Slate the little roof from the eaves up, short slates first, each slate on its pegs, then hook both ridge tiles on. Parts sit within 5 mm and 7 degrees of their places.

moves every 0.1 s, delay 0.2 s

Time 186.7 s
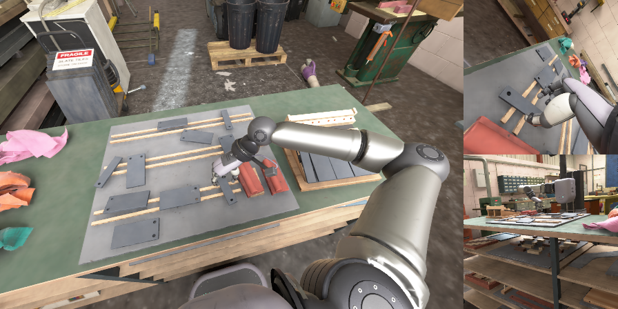C553 R495618314499600499404498473023t513515605i513564606m505537562r492533555e586569296 E486553

R500512498
R499513498
R499512499
R499512499
R500509500
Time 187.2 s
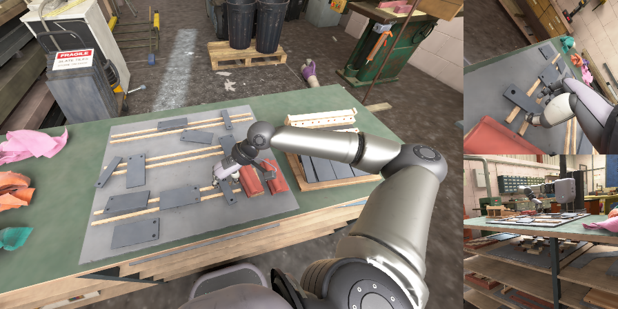C553 R495622314499600499404499473023t513515605i513564606m505537562r492533555e586570296 E486553

R499507499
hold
R499501499
hold
hold
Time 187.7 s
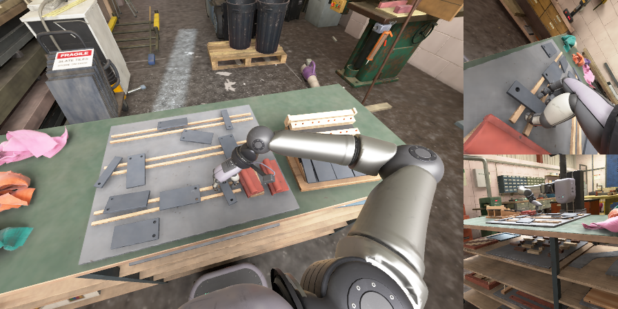C553 R495625314499600499404499473023t513515605i513564606m505537562r492533555e585571296 E486553

Rt500506500i500495500
hold
Ri500494500
Rt500505500i500494500
Rt500505500i500494500
Rt499504499i500496499
Rt500511497i501489497m500500498r500501499
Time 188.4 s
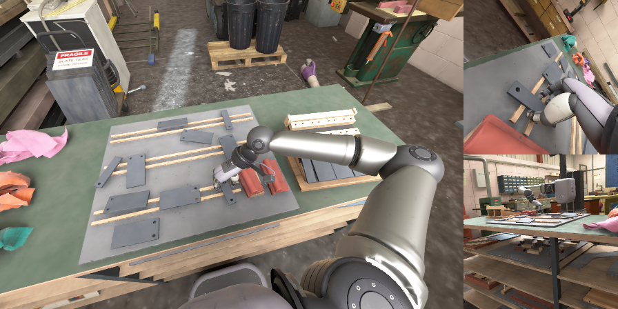C553 R495625314499600499404499473016t513520605i513559606m505537562r492533555e585571296 E486553

Rt501518494i502482494m500500497r500500497
Rt502520493i503480493
Rt502521493i503479493m500500497r500500498
Rm500500497r500500498
Rr500500498
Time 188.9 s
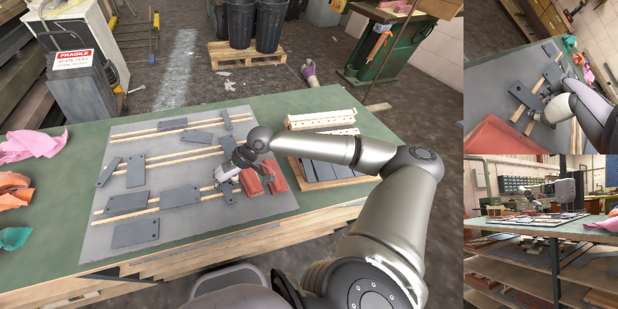C553 R495625314499600499404499473013t513522604i512557605m505537560r492534553e585571296 E486553

R499498500m500500497r500500498
R499495500
R501489500m500500498r500500498
R503481500m500500498
R510473501
